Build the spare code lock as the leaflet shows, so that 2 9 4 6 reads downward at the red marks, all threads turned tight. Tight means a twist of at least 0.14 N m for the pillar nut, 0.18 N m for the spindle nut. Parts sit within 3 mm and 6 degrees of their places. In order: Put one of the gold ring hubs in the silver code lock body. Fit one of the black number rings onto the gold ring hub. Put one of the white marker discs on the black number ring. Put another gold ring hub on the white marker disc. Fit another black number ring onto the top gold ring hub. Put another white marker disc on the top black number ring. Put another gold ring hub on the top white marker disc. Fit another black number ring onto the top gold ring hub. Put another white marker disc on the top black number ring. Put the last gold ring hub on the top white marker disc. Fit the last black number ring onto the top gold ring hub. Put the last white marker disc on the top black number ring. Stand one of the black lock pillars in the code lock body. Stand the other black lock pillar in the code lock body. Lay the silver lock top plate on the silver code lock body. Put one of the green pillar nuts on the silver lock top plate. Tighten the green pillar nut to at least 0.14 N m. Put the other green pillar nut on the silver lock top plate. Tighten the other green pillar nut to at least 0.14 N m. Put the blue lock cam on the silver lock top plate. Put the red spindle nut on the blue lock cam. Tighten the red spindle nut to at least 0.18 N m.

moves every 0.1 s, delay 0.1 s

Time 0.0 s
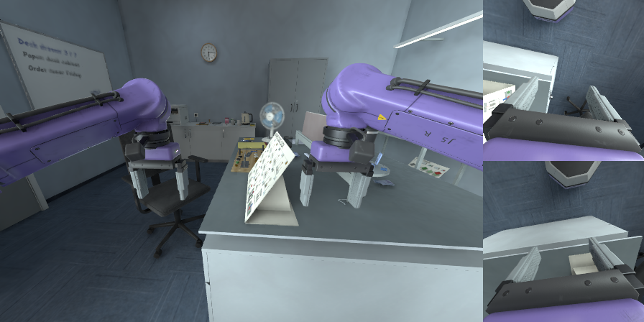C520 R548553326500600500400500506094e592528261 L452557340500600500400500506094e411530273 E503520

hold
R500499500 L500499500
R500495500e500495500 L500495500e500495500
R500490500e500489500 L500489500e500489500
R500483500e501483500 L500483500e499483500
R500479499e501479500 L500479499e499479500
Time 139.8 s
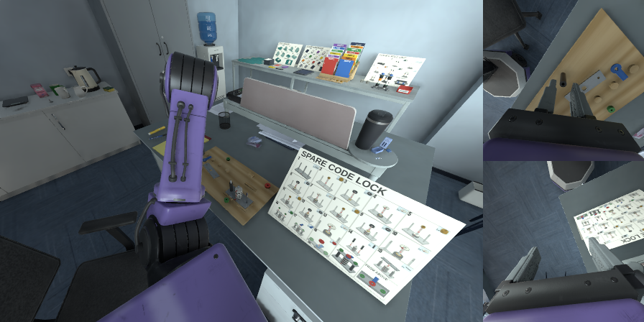C542 R609545252500600500444500583094e583519177 L449638390500600500531500595029e477526334 E556542

L500516500
L500531500
L500536500
L500529500
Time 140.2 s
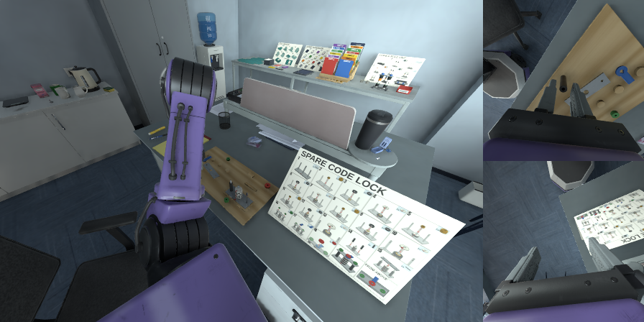C542 R609545252500600500444500583094e583519178 L449645390500600500531500595029e476528337 E556542

L501517500500500500500
L501507499
hold
L500500500
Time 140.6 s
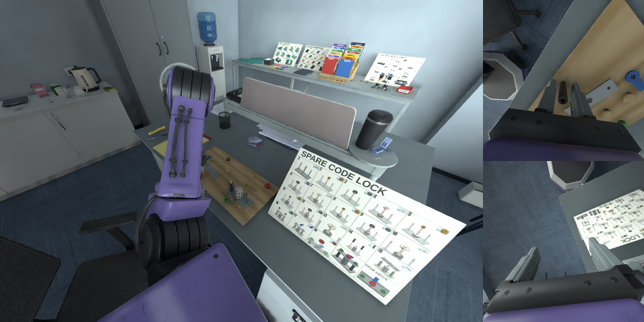C542 R609545252500600500444500583094e583519177 L450651390500600500531500595029e474533340 E556542

L500500500500500500471
hold
L500500500
hold
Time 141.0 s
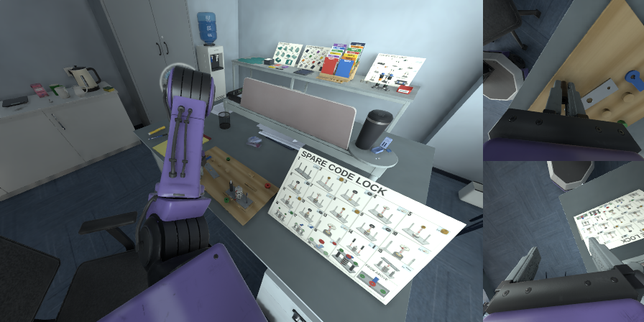C542 R609545252500600500444500583094e583519177 L450651390500600500531500595013e474533340 E556542

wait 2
L500476500
L501453499e512476478
L509441494500499500500
L518448487500498500500
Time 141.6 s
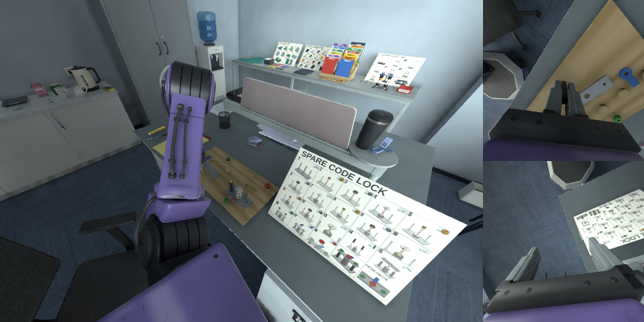C542 R609544252500600500444500583094e584519177 L450644389500600500531500595013e476529336 E556542

L531462480
L539474475499498500500
L545485470499498500500e530484467
L548492469499497500500e531488467
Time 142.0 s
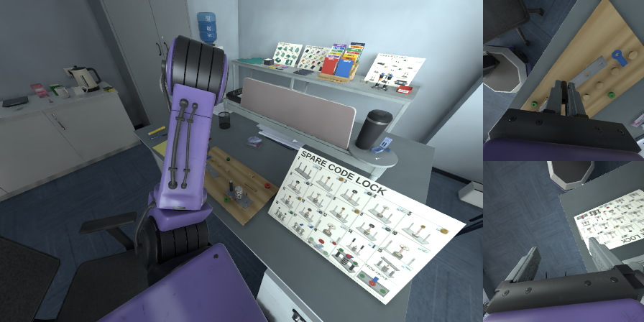C542 R609544252500600500444500583094e583519177 L459628384500600501529499596013e484519324 E556542

L549496468499497500500e529491468
L549499468499497499500e526493468
L549500468
L549500468499498499500
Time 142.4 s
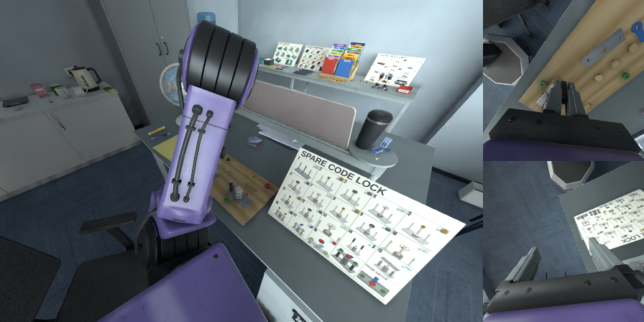C542 R609545252500600500444500583094e583519177 L476626372499600500525500597013e495515312 E556542

L549500468499498500500
L548500468500497500500e521500465
L543500471e518501468
L537500475499498499500e513502473
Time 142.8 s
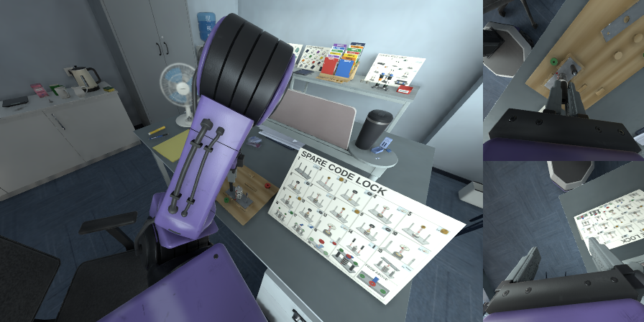C542 R609545252500600500444500583094e583519177 L494626361499600500523500597013e503514299 E556542

L528500482e508501481
L520501487499499499500
L512500493
hold
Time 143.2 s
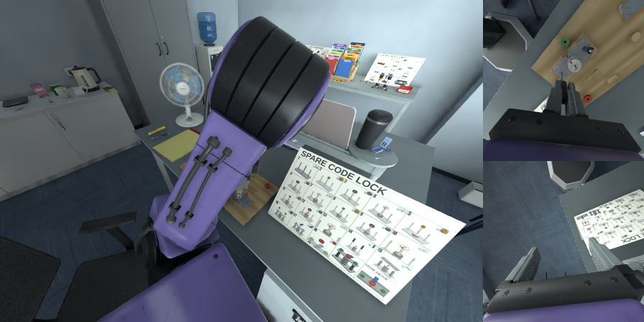C542 R609544252500600500444500583094e583519178 L505626354500600500521500598013e507515291 E556542

hold
L500500499
hold
hold
L500500500
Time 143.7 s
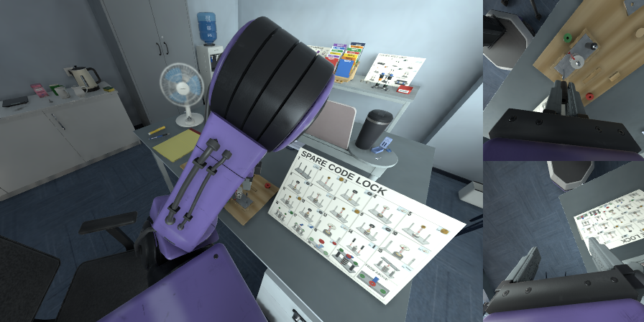C542 R609544252500600500444500583094e583519177 L507626352500600500521500598013e507515290 E556542

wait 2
L500511500
L500522500
L500525500
L500520501
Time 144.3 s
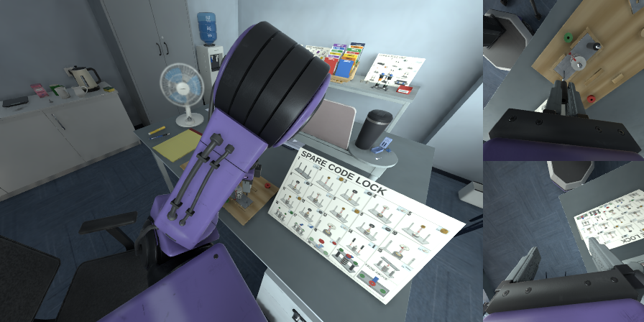C542 R609544252500600500444500583094e583519177 L507632352500600499521501598013e508516295 E556542

L500513500
L500508500
L500504500
hold
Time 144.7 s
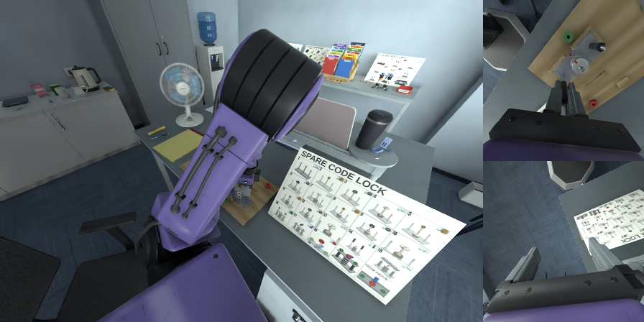C542 R609544252500600500444500583094e583519177 L507635353500600500521500598013e509517298 E556542

hold
hold
L500509500
L500518500e505507513
L500526500e506510519
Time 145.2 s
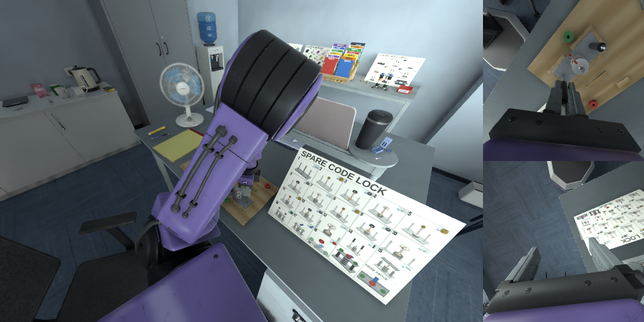C542 R609544252500600500444500583094e583519178 L507636353500600500521500598013e509517299 E556542

L500526500e505510520
L500522500e503509519
L499517500
L499512500
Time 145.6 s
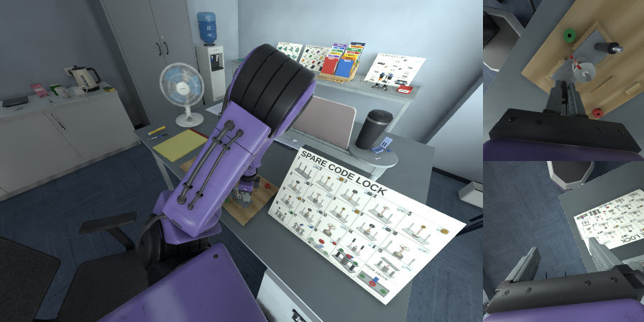C542 R609545252500600500444500583094e583519177 L507646353500600500521500598013e511522307 E556542

L500509500
hold
L500502500500500500510
L500500500500500500509
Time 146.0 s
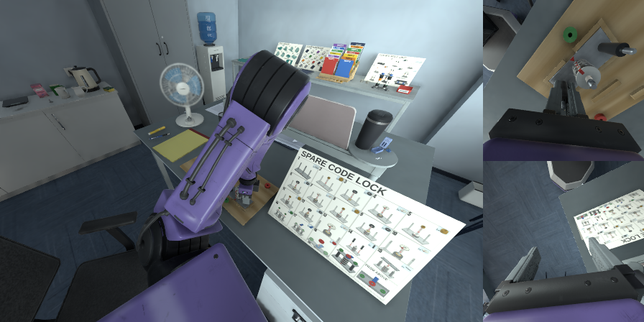C542 R609545252500600500444500583094e583519177 L507649353500600500521500598013e511523309 E556542

hold
hold
hold
hold
L500476500
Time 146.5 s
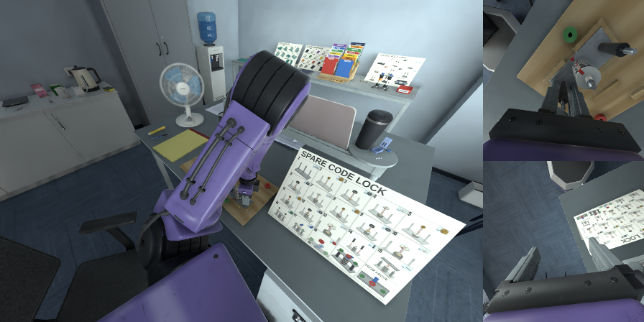C542 R609545252500600500444500583094e583519177 L507650353500600500521500598022e511523309 E556542

L499453501500498500526
L495440505501490500500e495481454
L488447511500479500500e498490466
L478465524500466500500e502500492
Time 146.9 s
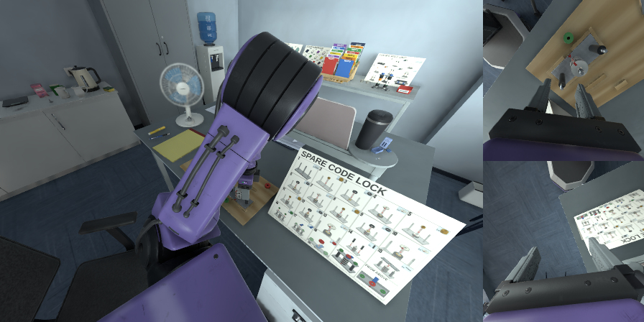C542 R609545252500600500444500583094e583520178 L505632355500600501510499600048e509517296 E556542

L469483536499457500500e503507518
L462496543499452500500e503512534
L460500544499450500500
L460501543500450501500
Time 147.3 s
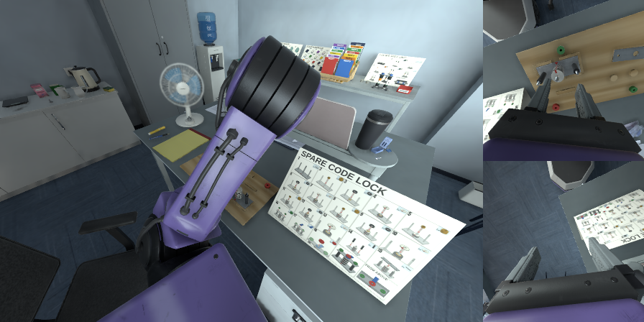C542 R609544252500600500444500583094e583519177 L493627368501600500454501589048e509520305 E556542

L460502542500450501500
L461506543500450501500e495521543
L461509543500450500500e493524543
L462513543501450501500
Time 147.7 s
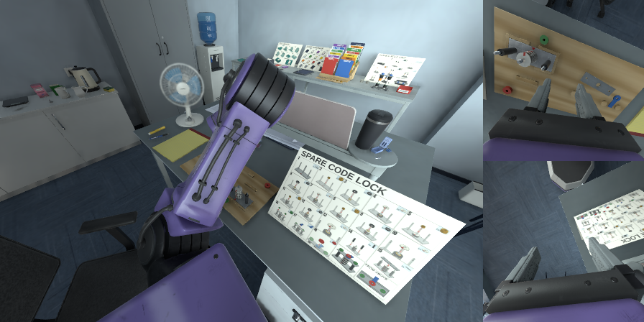C542 R609544252500600500444500583094e583520178 L480628382500600499414501551048e508525317 E556542

L462517541501450501500
L465524538501450501500
L468530534501451500500e483535538
L476534527501456500500e487535531
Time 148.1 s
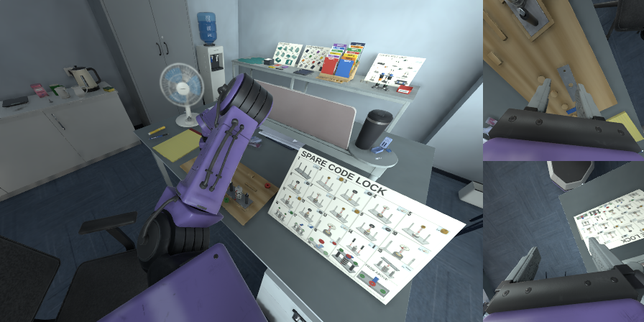C542 R609544252500600500444500583094e583519177 L466637398500600499402500483048e501539336 E556542

L483534519501463500500e491531524
L492530510501472500500
L496523504501479500500
L500514501501488500500
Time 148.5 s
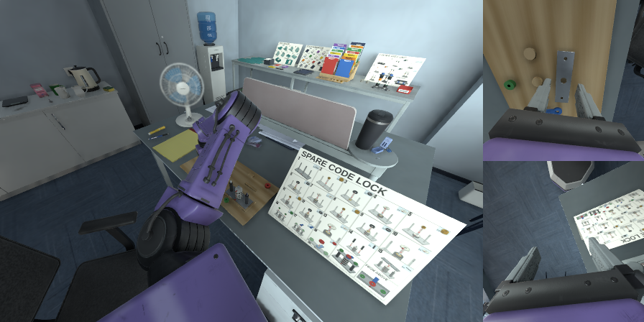C542 R609545252500600500444500583094e583519177 L461648403500600499416500446048e499548343 E556542

L500505500
hold
hold
L500506500500500500500
L501512499500499500500
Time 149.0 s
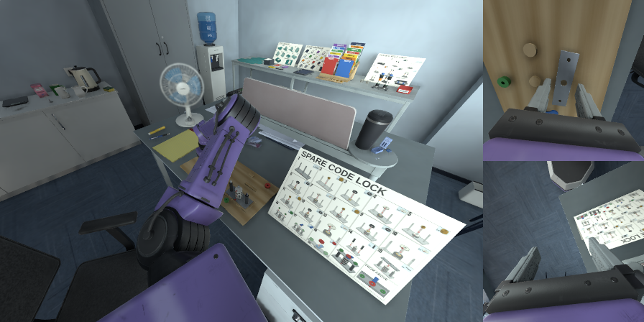C542 R609545252500600500444500583094e583519177 L461650403500600500419500442048e499549344 E556542

L500513499
L500510500
L500505500
L500503500
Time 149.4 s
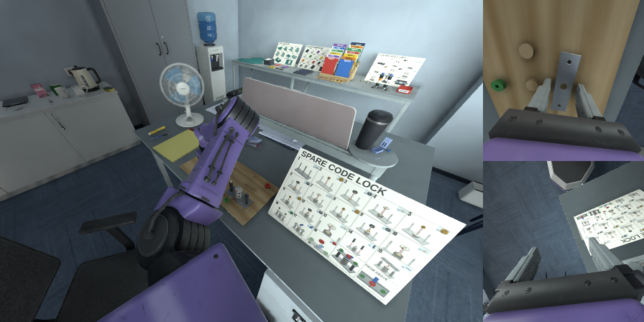C542 R609545252500600500444500583094e583519177 L461654403500600500419500441048e498551344 E556542

hold
hold
hold
L500500500500500500481
hold
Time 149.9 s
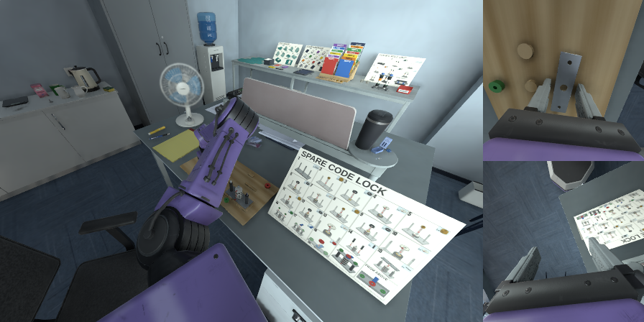C542 R609545252500600500444500583094e583519177 L461654403500600500419500441048e498551345 E556542

hold
hold
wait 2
L500476500
L502454499e507476485
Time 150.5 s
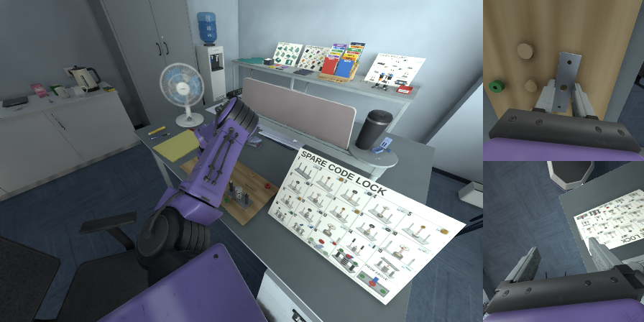C542 R609545252500600500444500583094e583519177 L461654403500600500419500441034e498551345 E556542

L508442492500498500500e513468477
L514449482500497500500e518470473
L523463472500496500500
L530476465499496500500
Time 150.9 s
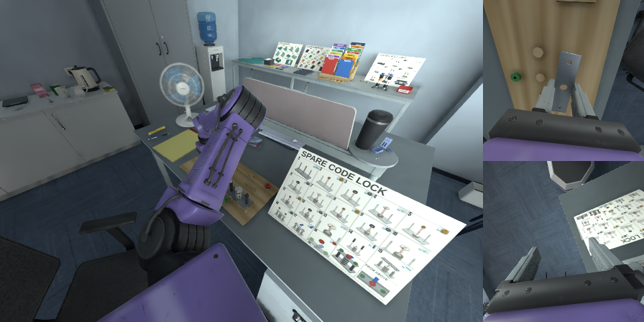C542 R609545252500600500444500583094e583519177 L464638401500600501420501440034e502542338 E556542

L535488460499496500500
L537493458499496500500e529486460
L537497457499495500500e528490459
L537498456499495500500e526492458
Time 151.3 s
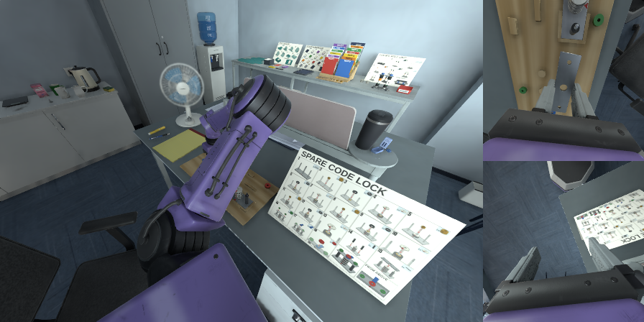C542 R609545252500600500444500583094e583519177 L475631387500600501423501436034e512534324 E556542

L537500457499496500500e522492457
L536500458499496500500
L532500462499496499500e508488462
L527499467499496499500e498483469
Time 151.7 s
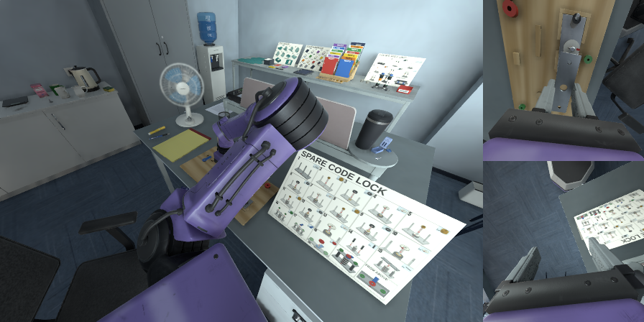C542 R609544252500600500444500583094e583519177 L489631372500600501427500432034e520531308 E556542

L521499475e491482478
L515500482e490485485
L509500490500499500500e492491492
hold
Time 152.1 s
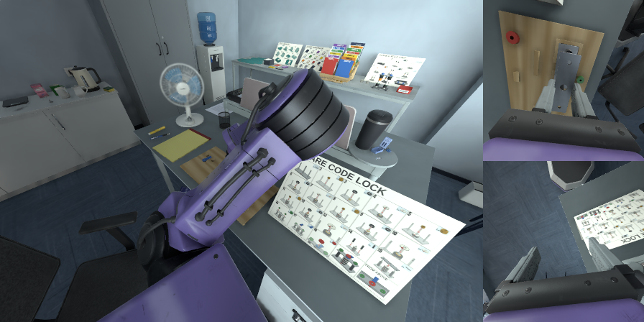C542 R609545252500600500444500583094e583519177 L498631361500600500429500429034e518524298 E556542

hold
hold
hold
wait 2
L499508500e496499508
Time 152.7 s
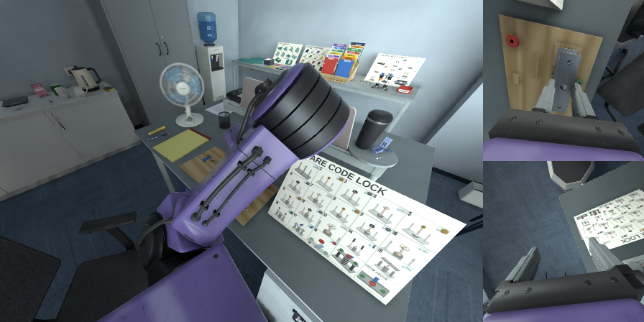C542 R609544252500600500444500583094e583519177 L498631361500600500430500429034e518524298 E556542

L499516500e492498515
L499520500
L500517500
L500512500
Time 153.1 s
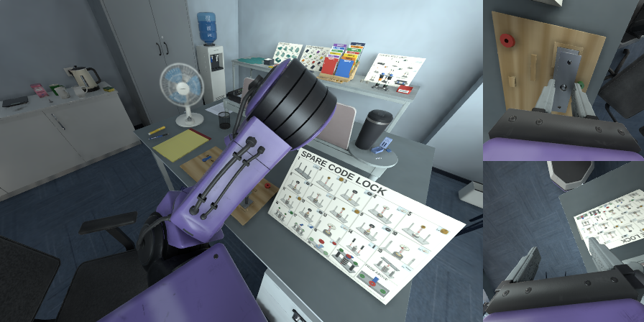C542 R609545252500600500444500583094e584519177 L498636361500600500430500429034e516524302 E556542

L501508499
hold
hold
L500500500
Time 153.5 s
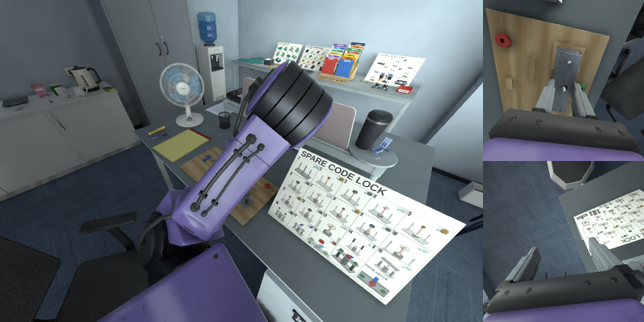C542 R609545252500600500444500583094e583519177 L498639361500600500430500429034e516525304 E556542

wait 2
L500500500
L500501500
hold
L500500500500499500510
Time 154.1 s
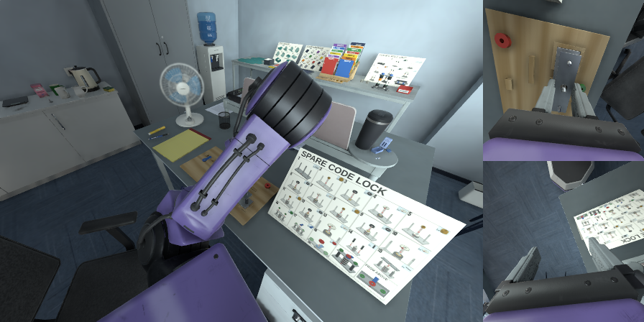C542 R609545252500600500444500583094e583519177 L498640361500600500430500429034e516525305 E556542

L500500500500499500507
hold
hold
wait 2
L500491499
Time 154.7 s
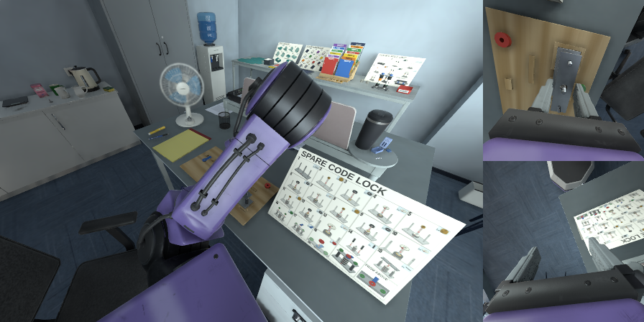C542 R609545252500600500444500583094e583519177 L498640361500600500431500428041e516525305 E556542

L500482499500498500500
L498474499500485500500
L494474497500471500495e494490483
L486480494500461500500
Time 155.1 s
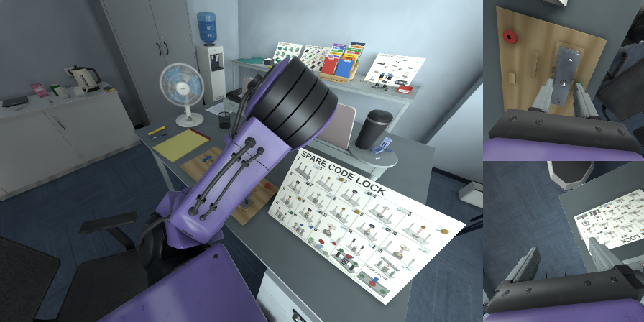C542 R609545252500600500444500583094e583519177 L497632361500600500443500418039e515522300 E556542

L480490491499458500500
L476501489499458500500
L477509489500458500500
L480517491500458500500
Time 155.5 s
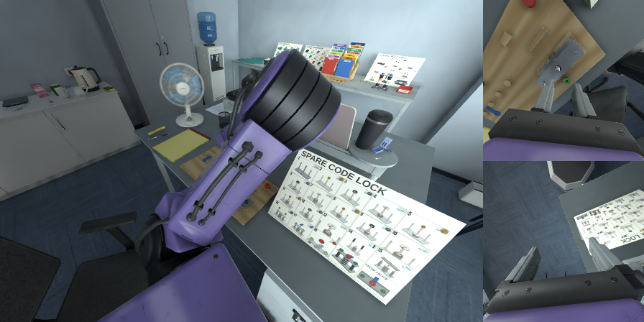C542 R609544252500600500444500583094e583519177 L491630358500600500487500401036e514521298 E556542

L483522493500458500500e507511516
L488526495500458500500
L491527497500459501500
L495526497500463501500
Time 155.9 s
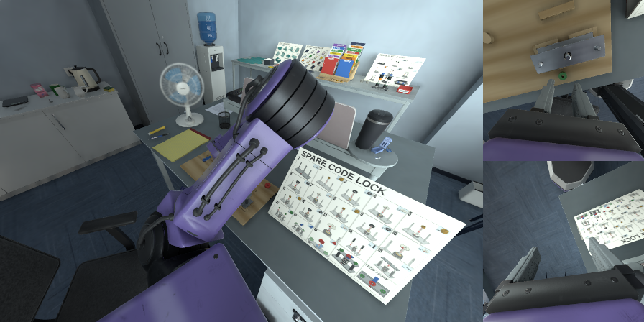C542 R609544252500600500444500583094e583519177 L485638355500600500539500408036e516524303 E556542

L497522498500469500500
L499516499500476500500
L500512500500483500500
L500506500500490500500
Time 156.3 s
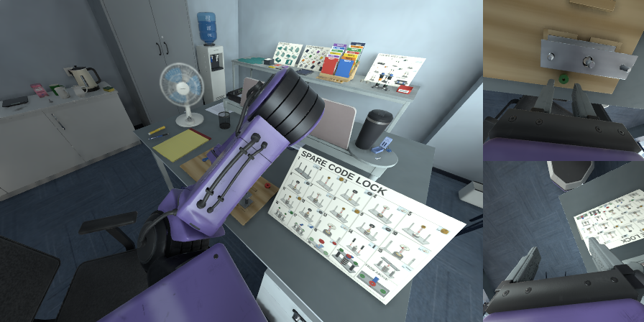C542 R609544252500600500444500583094e583519177 L484646354500600499571500430036e517528310 E556542

Le503503501
hold
L500500500
hold
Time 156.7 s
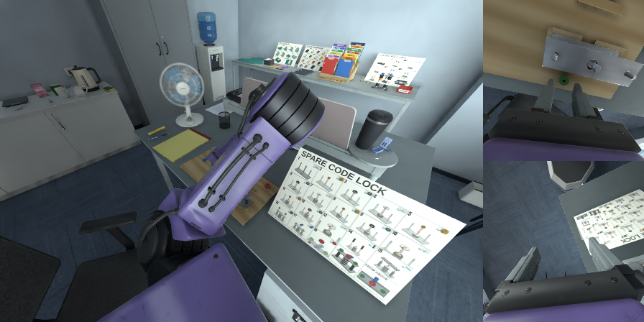C542 R609544252500600500444500583094e583519177 L484647354500600499575500434036e518529311 E556542

L500502500
L500511500
L500520499
L500520500
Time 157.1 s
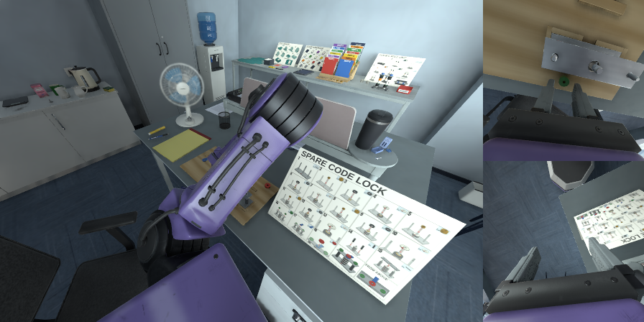C542 R609544252500600500444500583094e583519178 L484651355500600499575500434036e517531314 E556542

L500513500
L500504500501500500500
hold
hold
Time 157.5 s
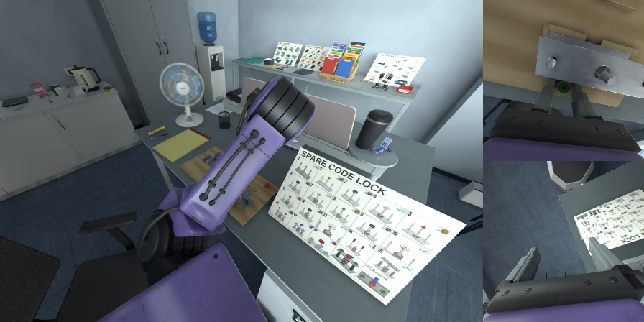C542 R609544252500600500444500583094e583519177 L484654354500600500575500434036e517532316 E556542

L500500500500500500464
hold
hold
hold
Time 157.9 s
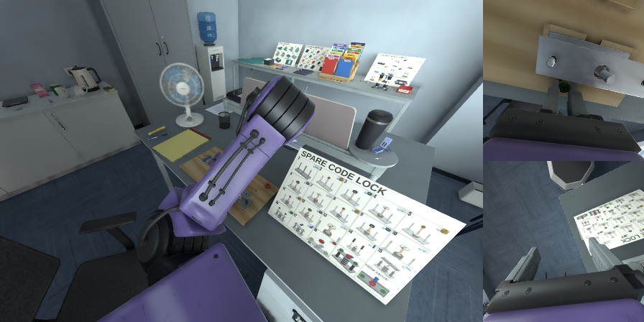C542 R609544252500600500444500583094e583519177 L484654354500600500575500434020e517532316 E556542

hold
hold
L500476500e503490481
L500453501500497500500e505482463
L503438507500483500500e506481454
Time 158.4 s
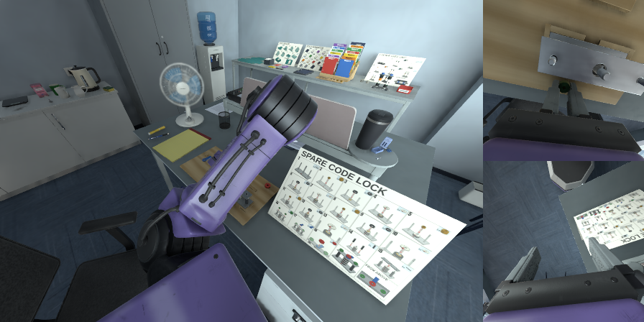C542 R609545251500600500444500583094e583519177 L484650354500600500575500434019e517531314 E556542

L506442513500467500500e506490463
L510457523499461500500e506499482
L512473530499464500500
L512487529499472500500
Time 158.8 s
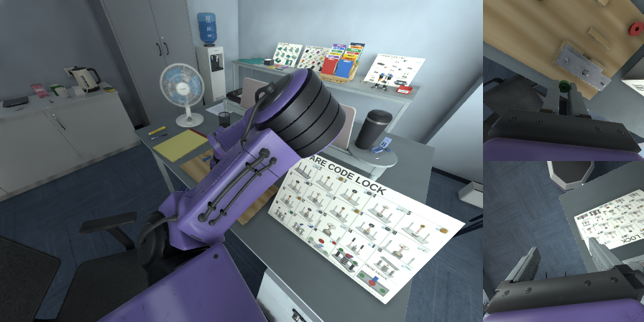C542 R609544252500600500444500583094e583519178 L486630361500600500594500466019e519526301 E556542

L510494524500479500500
L506498513500488500500
hold
hold
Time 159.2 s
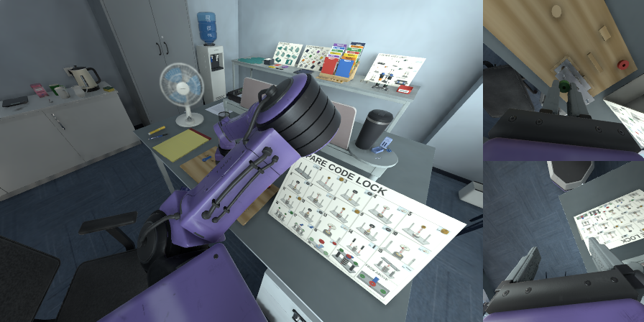C542 R609544252500600500444500583094e583519177 L489628368500600500599500490019e520528304 E556542

hold
hold
hold
L500499500
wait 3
L500511500
L500521500
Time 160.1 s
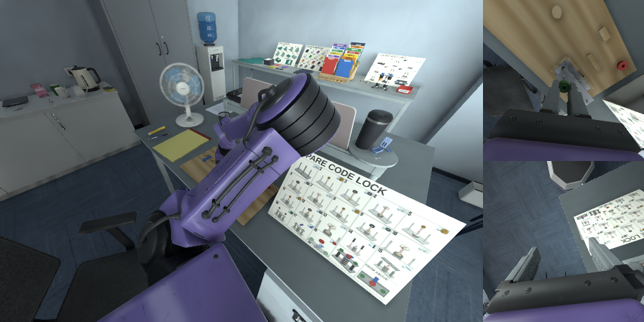C542 R609544252500600500444500583094e583519177 L489629368500600500599500490019e520528304 E556542

L499525500
L499519500
L500513500
L500508499e504506503
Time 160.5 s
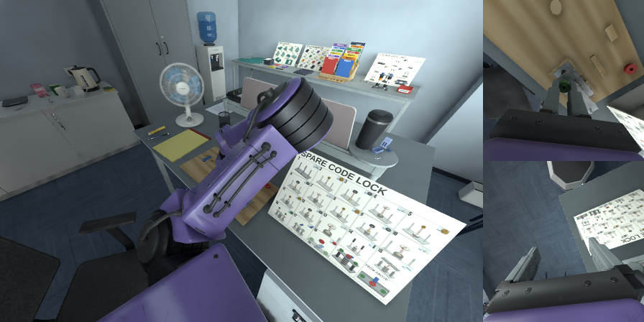C542 R609544252500600500444500583094e583519177 L489636368500600499599500490019e520530308 E556542

Le504504501
L500501500
hold
hold
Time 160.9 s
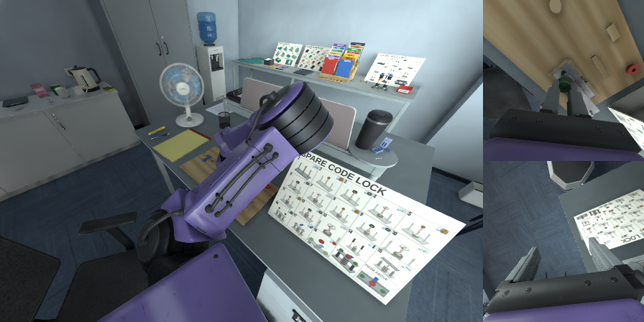C542 R609545252500600500444500583094e583519177 L489637368500600500599500490019e521532309 E556542

L499501500500523500500
L498501501500546500500
L497501501500562500500e490493504
L498501502500565500500
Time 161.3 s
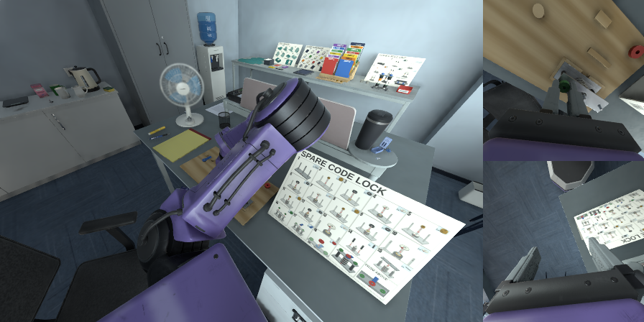C542 R609545252500600500444500583094e583519178 L489637368500600500590500456019e520531310 E556542

L498501502500565500500e489493505
L499501503500566500500
L499501503500566500500e487491507
L500501503500565500500
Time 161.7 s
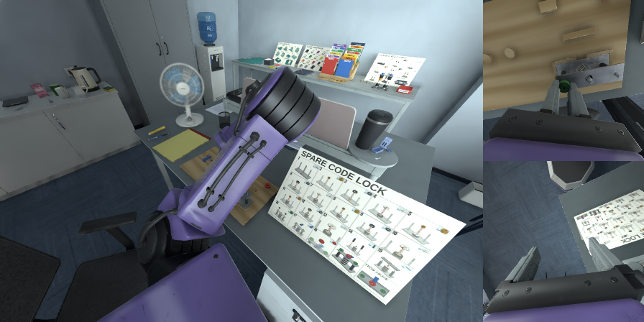C542 R609544252500600500444500583094e583519178 L488637369500600500528500404019e516528311 E556542

L501501503500565500500e485491506
L501501503500565500500
L502501503499566500500
L502501502499566500500e481491506
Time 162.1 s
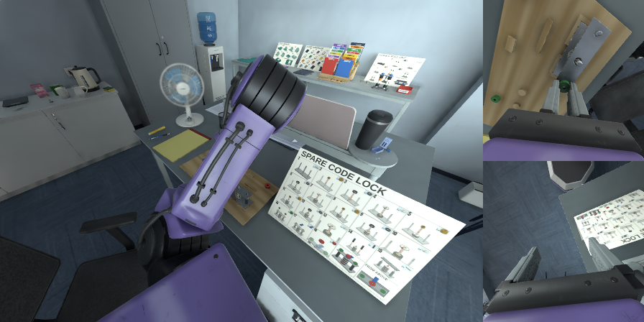C542 R609545252500600500444500583094e583519177 L488637370500600500448500414019e511525313 E556542

L503500502499565499500
L503500501500565499500
L503500500500565499500
L503500500500565500500e477491506
